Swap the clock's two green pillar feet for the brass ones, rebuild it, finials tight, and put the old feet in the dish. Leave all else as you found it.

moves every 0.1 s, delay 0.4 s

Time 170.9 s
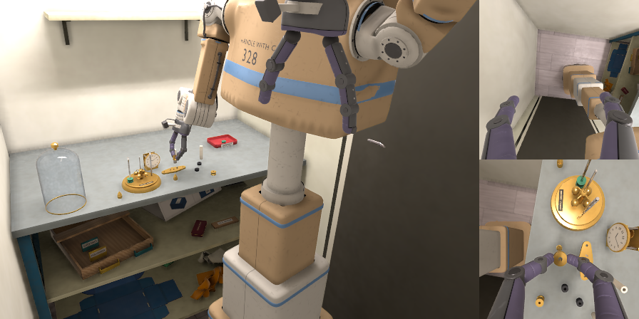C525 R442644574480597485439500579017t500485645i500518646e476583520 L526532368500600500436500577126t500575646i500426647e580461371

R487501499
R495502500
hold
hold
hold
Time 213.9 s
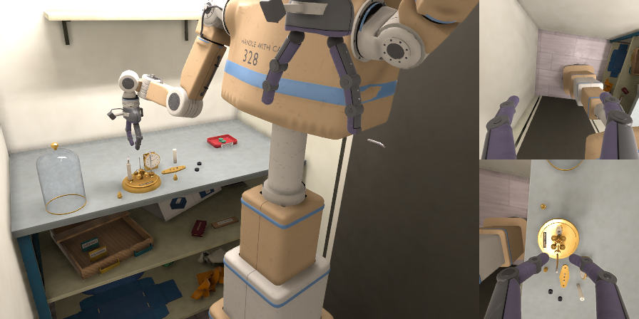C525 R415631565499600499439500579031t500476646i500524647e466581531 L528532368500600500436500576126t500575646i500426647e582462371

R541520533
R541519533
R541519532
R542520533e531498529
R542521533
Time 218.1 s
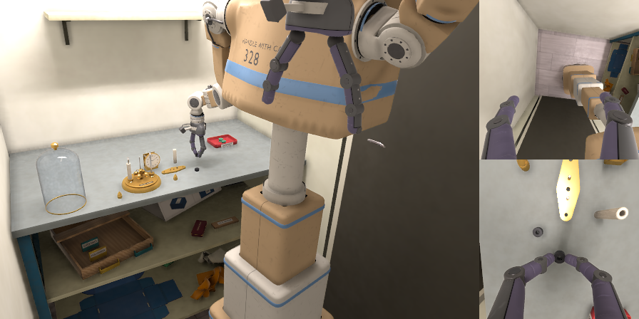C525 R463654608499600500438499579014t500485645i500516646e495580558 L528532368500600500435500576126t500575646i500426647e581462371

R457485465
R457488465
R458490465
R457490465
R457490465
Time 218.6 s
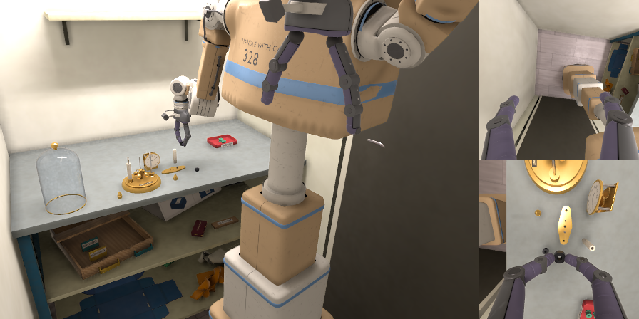C525 R446640593500600500439500579014t500485645i500516646e475583541 L527532368500600500436500576126t500575646i500426647e582461371

R458490466e485496492
R457489465e483495495
R458491467e485494499
R458494466e486494503
R466500472e489495507
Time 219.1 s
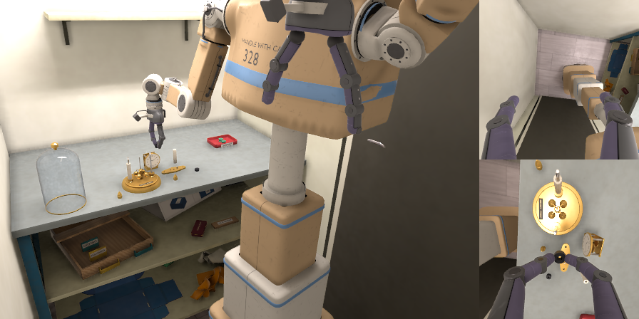C525 R424635573500600500439500579014t500485645i500516646e469582533 L528532368500600500436500576126t500575646i500426647e582462371

R478506482e494497510
R489508491
hold
R501500500
hold
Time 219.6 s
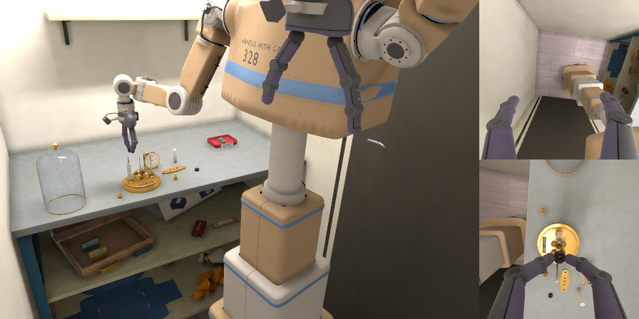C525 R405635558501600500439500579014t500485645i500516646e463579535 L527532368500600500436500576126t500575646i500426647e582461371

hold
hold
hold
R502498501
hold
hold
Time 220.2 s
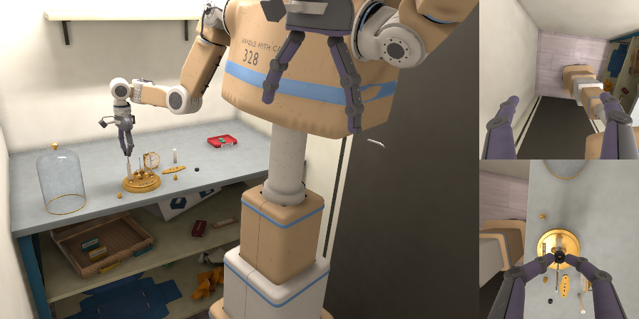C525 R404636557500600500439500579014t500485645i500516646e463579536 L527532368500600500435500576126t500575646i500426647e582461371

hold
R501501500
R502504499
R502505499
R502505500
R501504501
R501503500
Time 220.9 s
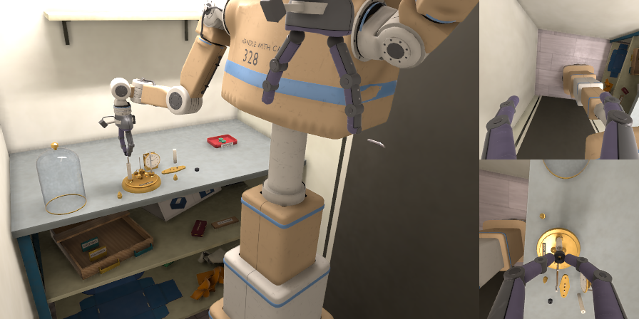C525 R404637557500600500439500579014t500485645i500516646e463579537 L528532368500600500436500576126t500575646i500426647e582461371

hold
hold
hold
hold
R501505500
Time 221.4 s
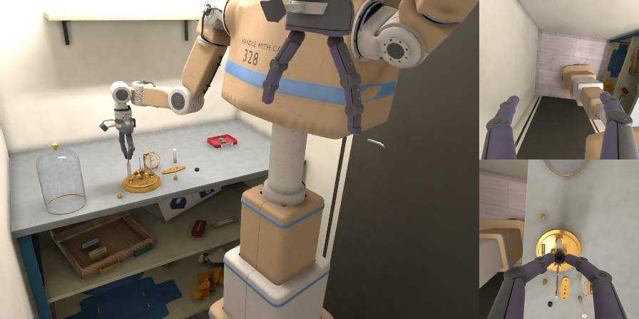C525 R405640557500600500438500579014t500485645i500516646e464580539 L528532368500600500436500576126t500575646i500426647e582461371

R501511500
R502512501
R502508501
hold
hold
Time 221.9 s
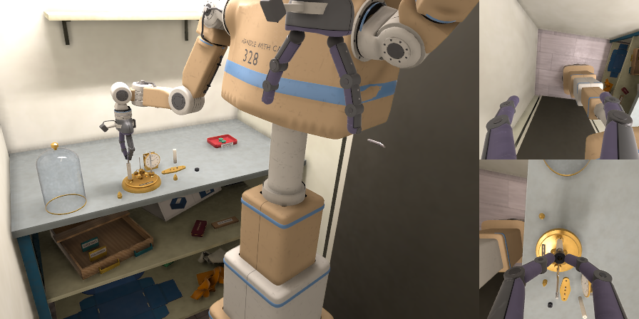C525 R405641557500600500439500579014t500485645i500516646e465580540 L528532368500600500436500576126t500575646i500426647e582461371

hold
hold
hold
Rt500506498i500491497
Rt500501500i500499500
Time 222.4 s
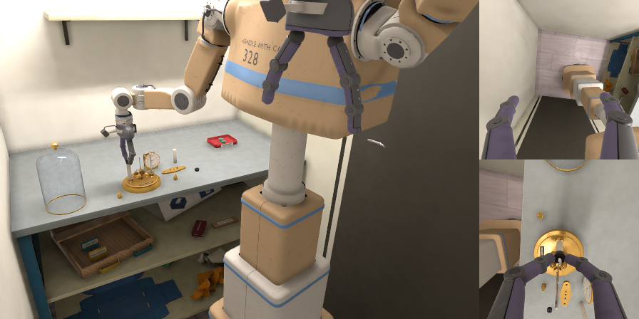C525 R405645557500600500438500579014t500485645i500516646e466580542 L528532368500600500436500576126t500575646i500426647e582461371

Rt500498500i500502500
R501499500t500496500i500504500
hold
Ri500502500
Rt500498500
Rt500498500
R501494500t500498500i500501500
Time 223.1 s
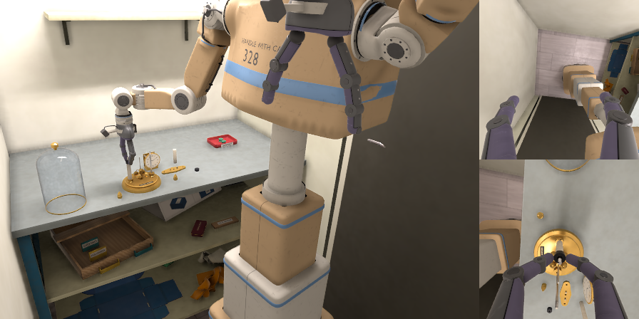C525 R405645557500600500438500579021t500482646i500519646e466580542 L528532368500600500436500576126t500575646i500426647e582461371

R501486500
R502475502
R504464506
R511466514
R519476526
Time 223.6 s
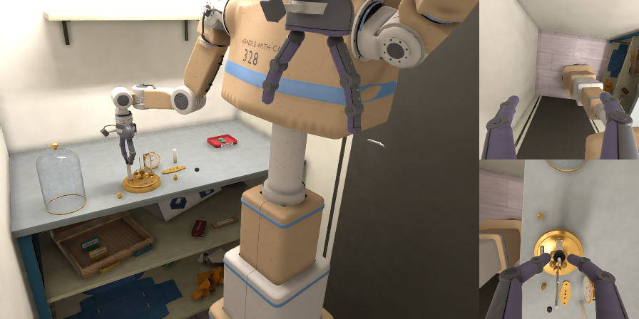C525 R405643557500600500439500579026t500479646i500521646e465580541 L528532368500600500436500576126t500575646i500426647e582461371

R525492536
R527505540
R528513542
R528517541e514502529
R528518540e516500532
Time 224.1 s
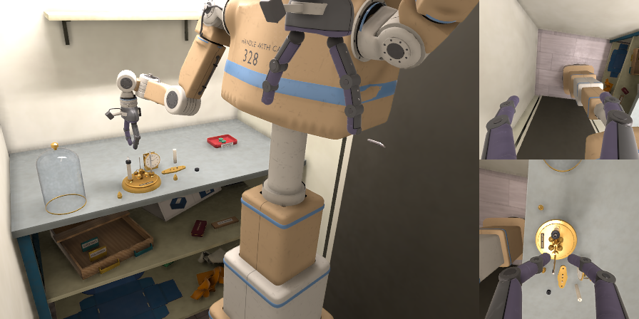C525 R411630567499600499439500579026t500478646i500521646e462579534 L528532368500600500436500576126t500575646i500426647e582461371

R528518541
R528517540
R528517540
R529517541501500500500
R528517540
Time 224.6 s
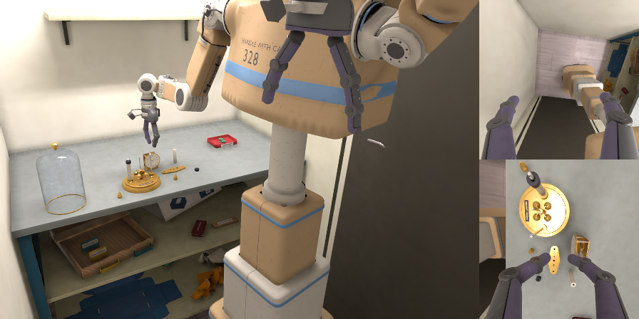C525 R424640589500600499438501579026t500478646i500521646e469579549 L527532368500600500435500576126t500575646i500426647e582461371

R524514533
R518510525
R510505514
R505501506
hold
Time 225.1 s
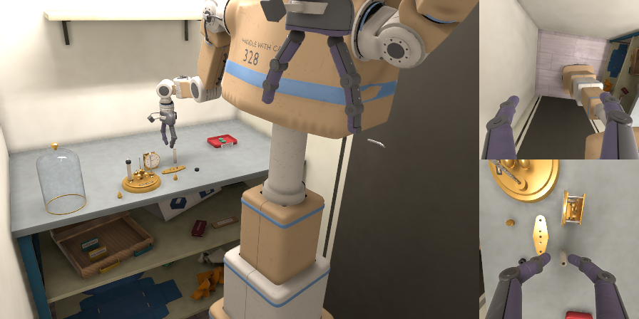C525 R436649609500600499438501579027t500478646i500521646e479574567 L528532368500600500435500576126t500575646i500426647e582462371

hold
R502499499
R502503499t500502500i500498500
R501510499t500506498i500491497
R500518499t500499500i500500501
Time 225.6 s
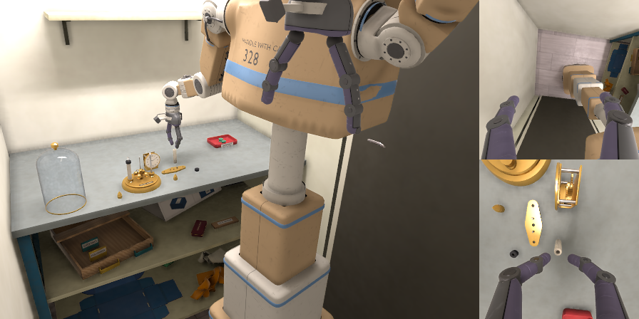C525 R438650613500600500438500579027t500478646i500521646e480573570 L527532368500600500435500576126t500575646i500426647e581462371

R500524499t500498501i500502501
R502522499
R502515500
R501506500
R501502500
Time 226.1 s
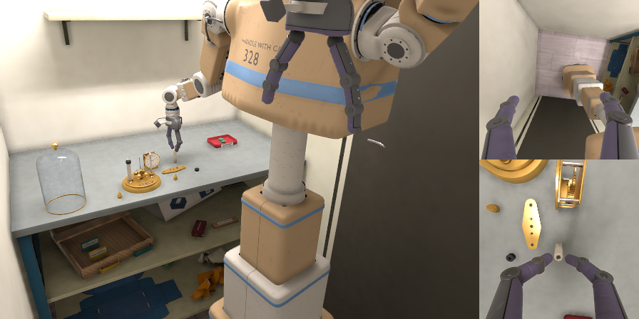C525 R438658613500600500438500579023t500480646i500519646e479571572 L527532368500600500436500576126t500575646i500426647e582461371

hold
hold
hold
Rt500506500i500495500
hold
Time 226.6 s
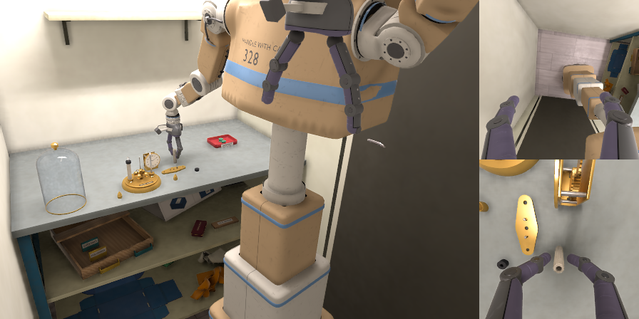C525 R438663613500600500438500579025t500479646i500520646e477570573 L527532368500600500435500576126t500575646i500426647e582462371

Rt500506500i500495500
Rt500506500i500495500
Rt500506500i500495500
Rt500501499i500498499
Rt500506497i500489496
Rt500512494i500481491
Rt500516492i500476488
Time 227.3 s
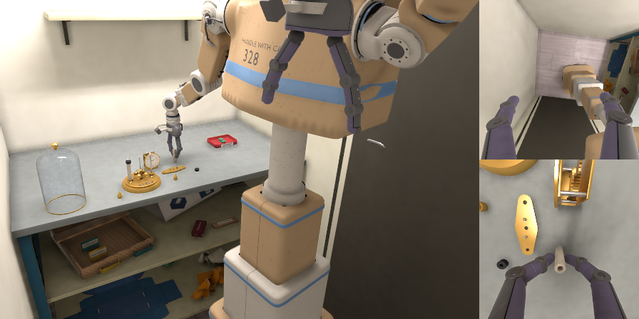C525 R438662613500600500438500579012t500486647i500515647e477570573 L527532368500600500436500576126t500575646i500426647e582461371

Ri500478489
R501494499t500516492i500477489
R500487498t500516493
R498478492t500513494i500481491
R493470481t500508497i500487495
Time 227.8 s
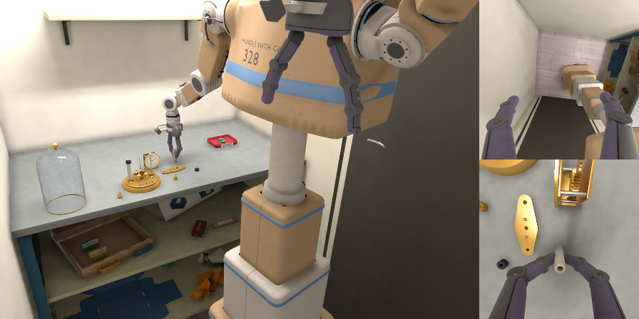C525 R438663613500600500438500579009t500488646i500513646e477570573 L527532368500600500436500576126t500575646i500426647e582461371

R489465471t500510496i500485494
R486464464t500512495i500483492
R484467462t500514494i500480491
R484469461t500515493i500478490
R484469461t500516493i500477489
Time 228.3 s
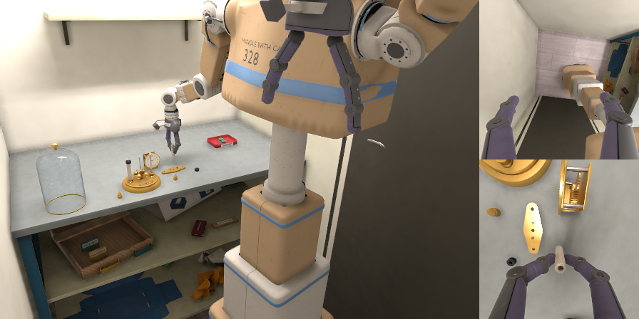C525 R436653608500600501438500579009t500487646i500513646e480576564 L528532368500600500435500576126t500575646i500426647e582461371

R484469460
R483470459
R483473459e486498461
R486482465
R491494475
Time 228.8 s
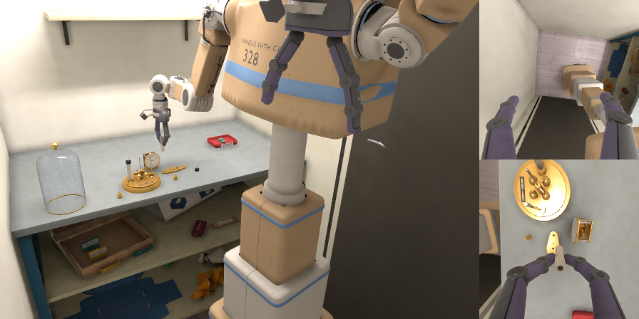C525 R429636588500600501438499579009t500488646i500513646e467580540 L527532368500600500436500576126t500575646i500426647e582461371

R495501487
Rt500511495i500484493
Rt500507497i500490496
hold
hold
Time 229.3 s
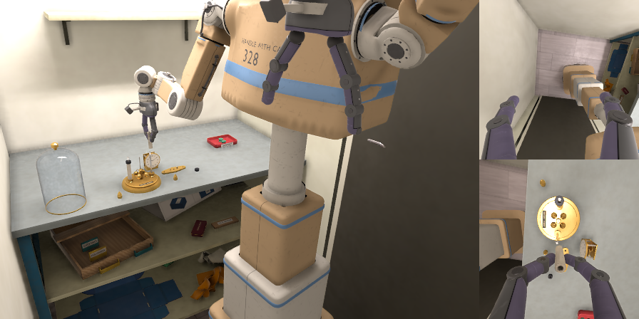C525 R422628571500600501438500579009t500488646i500513646e465580528 L528532368500600500436500576126t500575646i500426647e582461371

Ri500489496
hold
R502501501
R502504501
R502505501
R502505500
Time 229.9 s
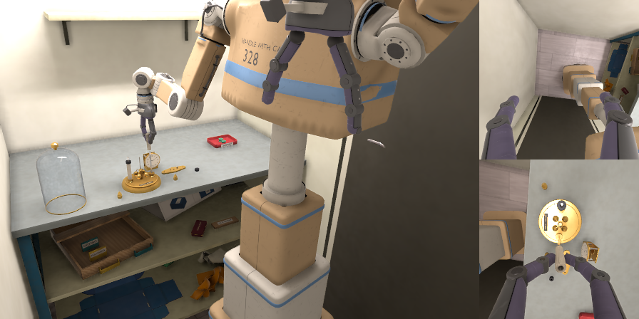C525 R422629570500600500438500579010t500488646i500514646e465580528 L528532368500600500435500576126t500575646i500426647e582461371

R501504500
R501503500
hold
hold
hold
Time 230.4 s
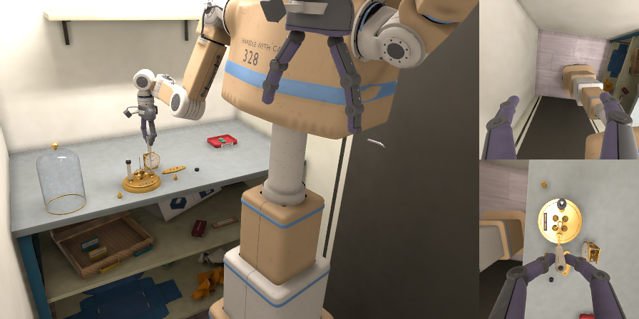C525 R422631570500600500438500579010t500488646i500514646e467581529 L528532368500600500436500576126t500575646i500426647e582461371

R502508500
R502517500
R502527500
R501532500500500501500t500508497i500486495
R502534500t500510496i500484493
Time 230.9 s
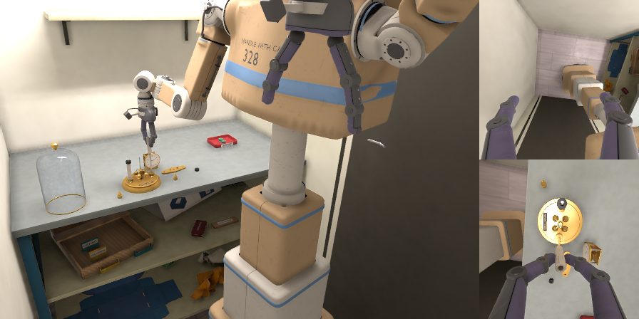C525 R422633570500600500438500579010t500488646i500514646e468581530 L528532368500600500436500576126t500575646i500426647e582461371

R502532500t500512495i500481492
R501523500t500513494i500480491
R501513500t500515493i500478489
R501505500t500516493i500477489
Rt500513494i500480491
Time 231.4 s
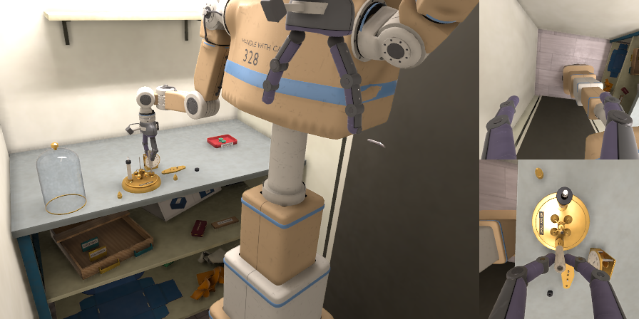C525 R423650570501600500438500579009t500488646i500513646e478583543 L528532368500600500435500576126t500575646i500426647e582462371

Rt500508497i500487495
Rt500506498i500489496
Rt500505498i500492497
Rt500502499i500497499
Rt500500499i500501500
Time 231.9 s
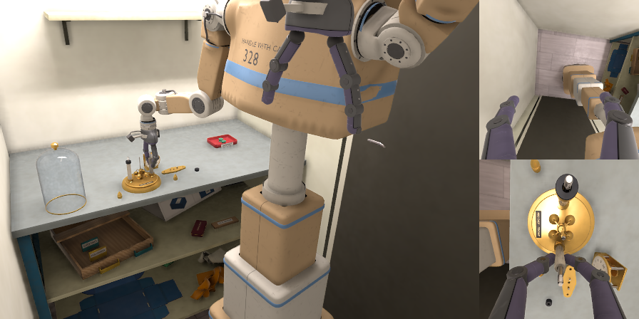C525 R423654570500600500438500579009t500488646i500513646e480583546 L528532368500600500436500576126t500575646i500426647e582462371

Rt500498500i500503500
Rt500496500i500504500
Rt500489500i500510500
Rt500491500i500507500
hold
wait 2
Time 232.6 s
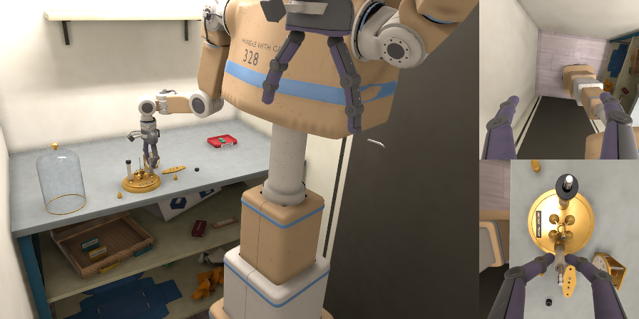C525 R423654570500600500438500579021t500481646i500519646e480583546 L528532368500600500436500576126t500575646i500426647e582461371

R501497500
R501490500
R500481500
R499466501
R501455501
R507455503
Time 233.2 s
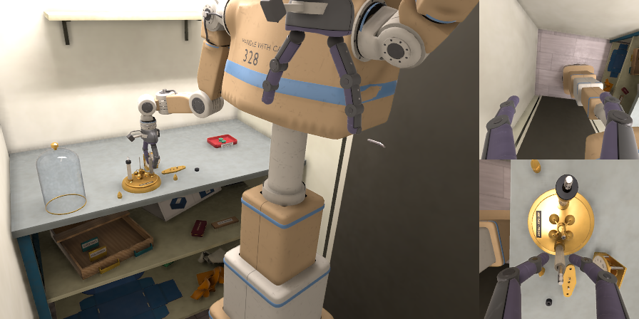C525 R423652570500600500438500579031t500476646i500523646e480583545 L528532368500600500435500576126t500575646i500426647e582462371

R515464507e473492474
R525483513e487496487
R533501518
R538518521
R538527521
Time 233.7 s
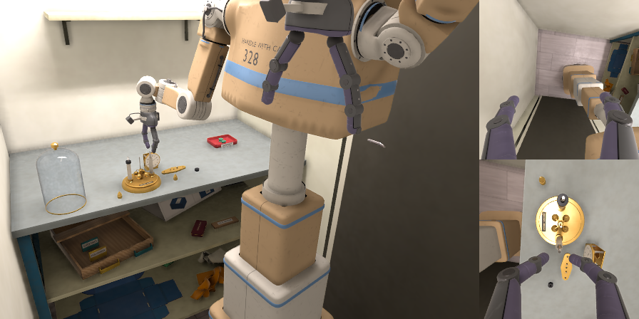C525 R425634572499600500438499579031t500476646i500523646e468582529 L527532368500600500436500576126t500575646i500426647e582461371

R538532520
R537532520
R536533519
R536532519
R536532519
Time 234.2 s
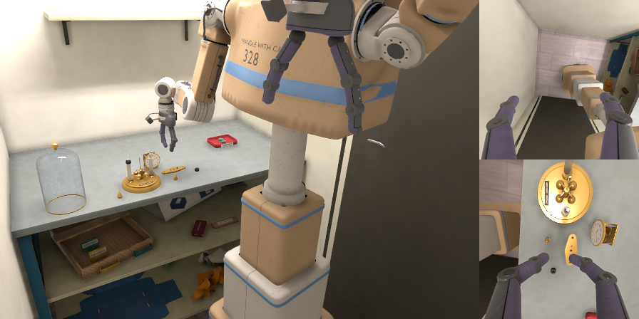C525 R442643582500600500438500579031t500476646i500523646e478584534 L528532368500600500435500576126t500575646i500426647e582462371

R534530518
R528523515
R519515510
R509507505
R504502501500500500500
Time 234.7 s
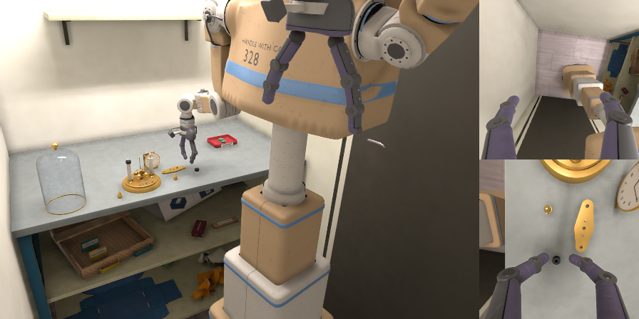C525 R460660593500600500438500579031t500476646i500524646e499583548 L528532368500600500435500576126t500575646i500426647e582462371

R501499500
hold
hold
hold
R500499500
hold
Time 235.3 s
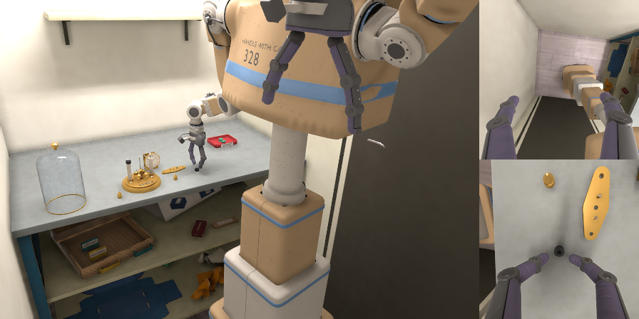C525 R465665596500600500438500579031t500476646i500524646e502582551 L528532368500600500436500576126t500575646i500426647e581462371

R500499500
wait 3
R500506500
R500512500
R501513501
R501509501
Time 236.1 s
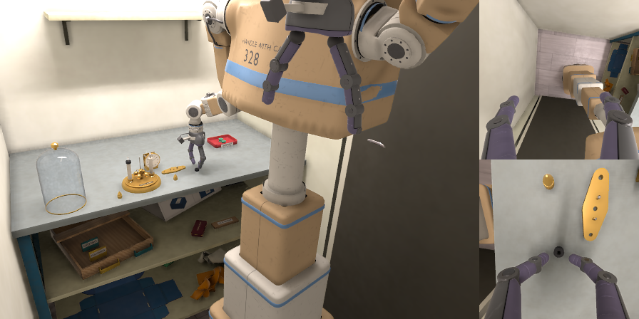C525 R464665596500600500438500579031t500476646i500524646e502582551 L528532368500600500436500576126t500575646i500426647e582462371

hold
hold
R501500500
hold
hold
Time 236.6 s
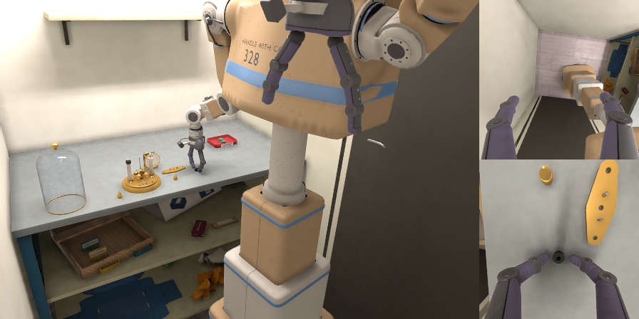C525 R464670596500600500438500579031t500476646i500523646e502581553 L528532368500600500435500576126t500575646i500426647e582462371

Rt500505500i500496500
hold
Rt500505500
Rt500505500i500496500
Rt500505500i500496501
Rt500505500i500496501
Rt500505500i500495500
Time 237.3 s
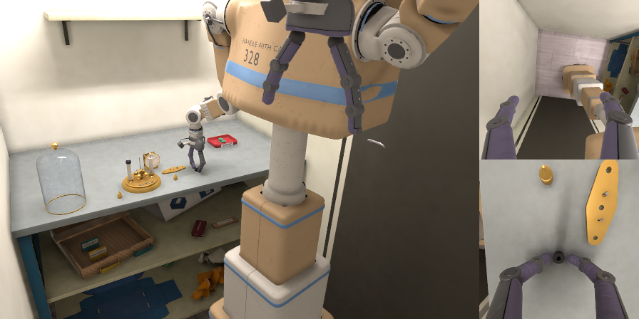C525 R464670596500600500438500579024t500479646i500520646e502581553 L528532368500600500436500576126t500575646i500426647e582462371

Rt500503499i500496499
Rt500508496i500489495
Rt500512494i500482492
R501499500t500513495i500481492
R500492500t500513495
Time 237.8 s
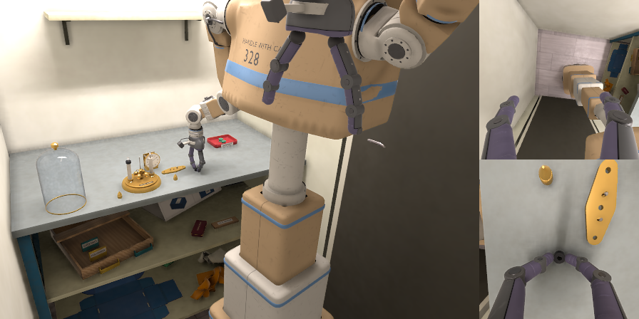C525 R464670596500600500438500579017t500484647i500517647e502582553 L528532368500600500436500576126t500575646i500426647e582462371

R498483498
R487474493
R475468487
R466466482
R463467480
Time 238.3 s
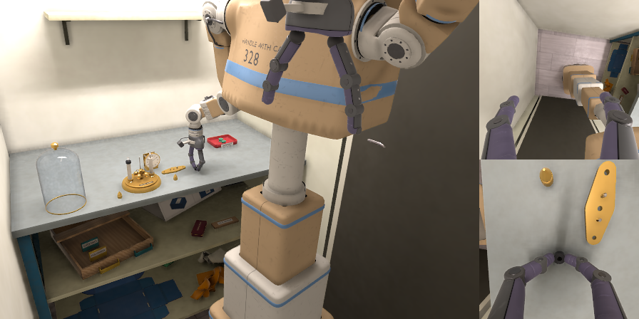C525 R464667595500600500438500579014t500485646i500516646e502582552 L528532368500600500435500576126t500575646i500426647e581462371

R460467479
R460468479
R459468479
R460469479
R459471478e467493488
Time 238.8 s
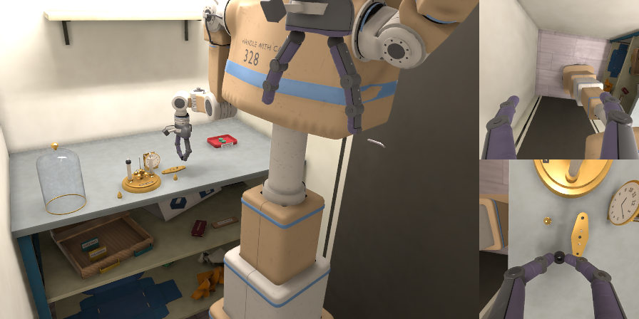C525 R447650585500600500438500579014t500485646i500516646e487585540 L527532368500600500436500576126t500575646i500426647e581462371

R462476479e472492493
R472488485e485495499
R482498490e495499504
R493502496
hold
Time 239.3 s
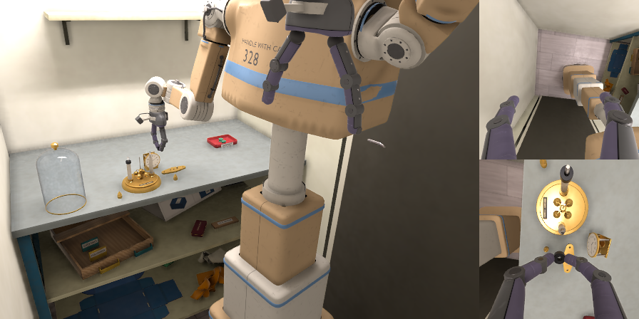C525 R427636573500600500438500579014t500485646i500516646e470582531 L528532368500600500436500576126t500575646i500426647e582461371

hold
hold
R501502499
R501504498
R502505499
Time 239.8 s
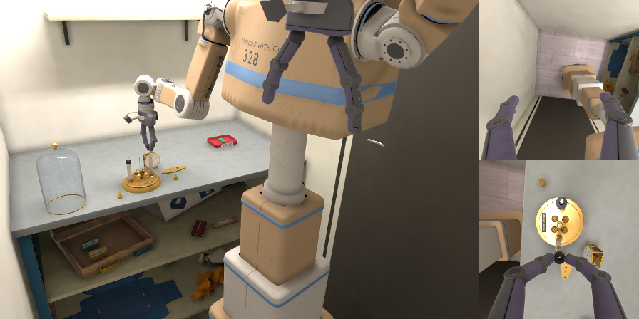C525 R422636570500600500438500579014t500485646i500516646e469582532 L528532368500600500435500576126t500575646i500426647e582462371

R502505500
R501505501
R501503500
hold
R501499500
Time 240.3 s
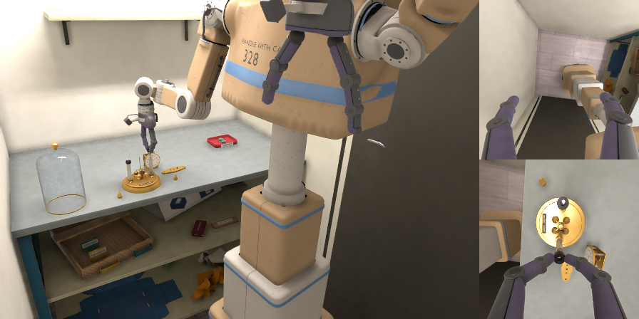C525 R422638570500600500438500579014t500485646i500516646e471582534 L528532368500600500436500576126t500575646i500426647e582462371

hold
hold
hold
hold
hold
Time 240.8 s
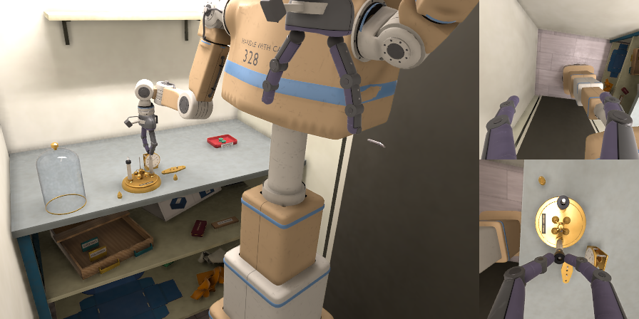C525 R422640570500600500438500579014t500485646i500516646e472583534 L528532368500600500435500576126t500575646i500426647e582462371

R502498500
hold
hold
hold
R501505500
R502511500
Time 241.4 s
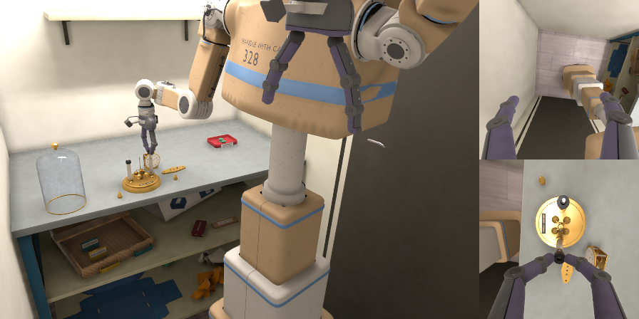C525 R422639570500600500438500579014t500485646i500516646e472583534 L528532368500600500436500576126t500575646i500426647e582462371

R502511501
R501508501
R501504500
hold
hold
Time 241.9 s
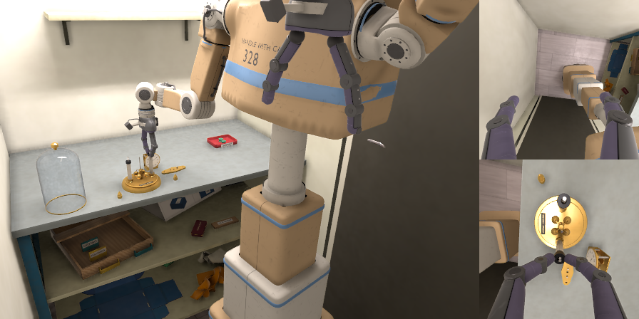C525 R422643570500600500438500579014t500485646i500516646e474583537 L528532368500600500436500576126t500575646i500426647e582462371

hold
Rt500506498i500490497
Rt500501500i500499500
Rt500498500i500502500
Rt500496500i500504500
Rt500496500i500504500
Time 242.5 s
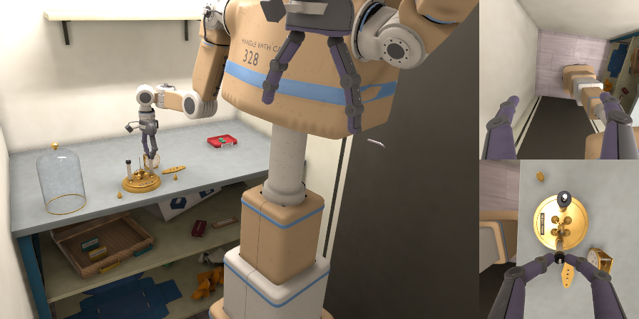C525 R422644570500600500438500579015t500485646i500516646e475583539 L528532368500600500435500576126t500575646i500426647e582462371

Rt500497500
Rt500498500
Rt500498500
R501495501
R501490501
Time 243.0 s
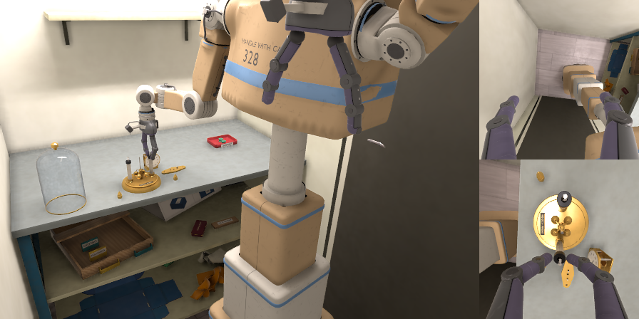C525 R422645570500600500438500579025t500480646i500521647e475583539 L528532368500600500436500576126t500575646i500426647e582462371

R500483500
R501475500
R501473500
R502479500
R501487500
R501493500
